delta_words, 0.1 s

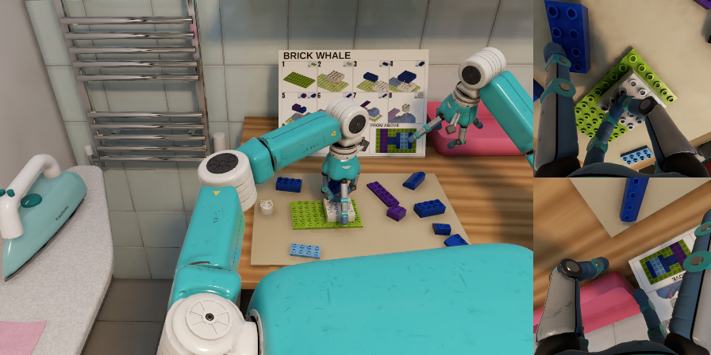R 436 531 926, -2 94 35, -25 -34 91, 46, tips 0 -29 124, 96 0 109, 0 30 123, -93 0 112. L 159 621 792, 0 100 1, 100 0 4, 0, tips 0 3 123, 81 0 120, 0 -4 121, -83 0 119. Base. Camera 667, -1 58 82, 100 1 0

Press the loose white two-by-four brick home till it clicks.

R away 1 tipaway 0t500500500i501500499m500500500r496500497 L down 6 tipnear 1t500492495i504500497m500510495r502500502 B500500500
